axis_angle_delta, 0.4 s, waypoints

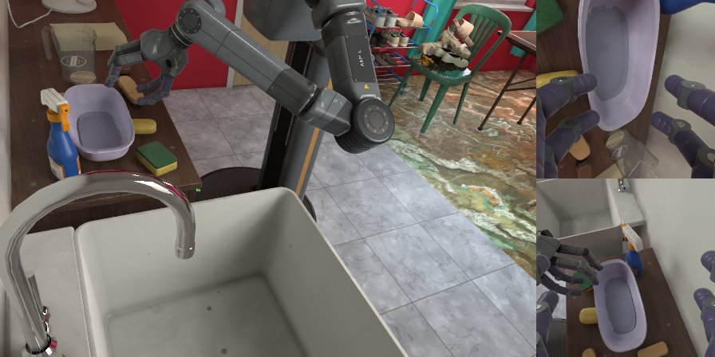R 620 23 406, 14 78 -61, 98 -21 -5, 151, tips 22 -87 176, 22 87 176, -22 87 176, -22 -87 176. L 516 161 179, 57 -27 -78, 81 -1 59, 68, tips 22 49 176, 22 -38 176, -22 -38 176, -22 38 176. Camera 672 1078 699, -43 -64 -64, -89 42 18

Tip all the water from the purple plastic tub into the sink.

right position: 0.0 0.1 0.0
left position: -1.0 -2.0 -2.6; rotation: -0.70 -0.17 0.69 0.2; gripper: 4.6; thumb: 0.0 -1.2 -0.1; index: 0.0 1.1 -0.2; middle: 0.0 1.1 -0.2; ring: 0.0 -1.1 -0.2
